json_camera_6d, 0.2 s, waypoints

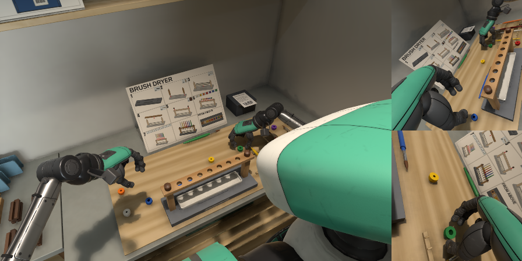R 195 63 1001, 4 75 66, -94 -19 27, 35, tips 15 22 124, 23 72 125, 7 72 125, -10 40 66, -21 39 59. L -169 126 644, 26 65 71, -31 76 -58, 34, tips 14 -22 124, 24 -71 125, 7 -71 125, -10 -40 65, -22 -39 60. Base. Camera 763, -5 -75 -66
{"right": {"position": [0.195, 0.063, 1.001], "rotation": [-0.327, 0.636, -0.698, -0.944, -0.189, 0.270], "gripper": 0.035, "thumb": [0.015, 0.022, 0.124], "index": [0.023, 0.072, 0.125], "middle": [0.007, 0.072, 0.125], "ring": [-0.010, 0.040, 0.066], "little": [-0.021, 0.039, 0.059]}, "left": {"position": [-0.169, 0.126, 0.644], "rotation": [0.915, 0.068, -0.397, -0.307, 0.757, -0.577], "gripper": 0.034, "thumb": [0.014, -0.022, 0.124], "index": [0.024, -0.071, 0.125], "middle": [0.007, -0.071, 0.125], "ring": [-0.010, -0.040, 0.065], "little": [-0.022, -0.039, 0.060]}, "base": [0.000, 0.000, 0.000]}

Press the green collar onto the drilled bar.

{"right": {"position": [0.196, 0.074, 1.010], "rotation": [-0.327, 0.641, -0.694, -0.944, -0.184, 0.274], "gripper": 0.034, "thumb": [0.015, 0.023, 0.124], "index": [0.023, 0.072, 0.125], "middle": [0.007, 0.072, 0.125], "ring": [-0.010, 0.040, 0.066], "little": [-0.021, 0.039, 0.060]}, "left": {"position": [-0.169, 0.126, 0.644], "rotation": [0.915, 0.068, -0.397, -0.307, 0.757, -0.577], "gripper": 0.034, "thumb": [0.014, -0.023, 0.124], "index": [0.024, -0.071, 0.125], "middle": [0.006, -0.071, 0.125], "ring": [-0.010, -0.040, 0.065], "little": [-0.021, -0.039, 0.060]}, "base": [0.000, 0.000, 0.000]}
